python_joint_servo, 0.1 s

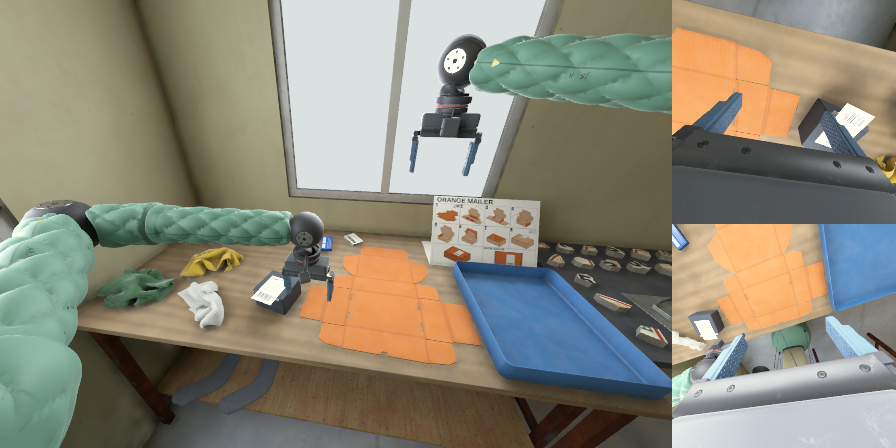R joints 119 33 -95 97 -65 98 -115, 737 -69 485, 0 0 -100, 0 -100 0, 110. L joints 92 58 -96 130 87 -87 77, 584 226 146, 0 2 -100, -8 100 2, 110. Torso joints 640. Base. Camera 151 26 626, 85 23 -48, 26 -96 0
right.servo_j([2.077, 0.572, -1.655, 1.697, -1.132, 1.704, -2.004])
right.gripper.move(0.110)
left.servo_j([1.611, 1.015, -1.683, 2.276, 1.522, -1.518, 1.346])
left.gripper.move(0.110)
torso.move(0.640)
base.move(0.000, 0.000, 0.000)

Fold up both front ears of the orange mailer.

left.servo_j([1.586, 1.009, -1.671, 2.289, 1.505, -1.505, 1.365])
